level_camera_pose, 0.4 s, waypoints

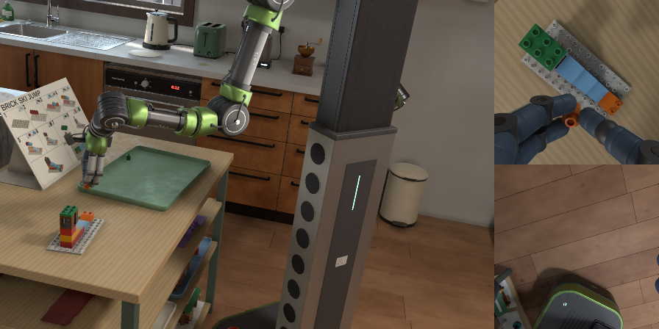R 610 716 2171, 3 100 7, 92 0 -39, 126, tips 0 -75 146, 12 74 147, -12 74 147. L -363 643 1346, -17 98 -9, -52 -1 85, 4, tips 0 10 145, 12 -9 146, -12 -13 146. Base. Camera 814, 4 38 93, 99 -12 0
R652679793503600507592500461126t500500500i500500500m500500500 L409661586483598491448499585004t500500500i500500500m500500500 B500500500

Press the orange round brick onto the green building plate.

R652678793503600507592500461126 L403666570504600497456505590000t500490496i500505499m500510496
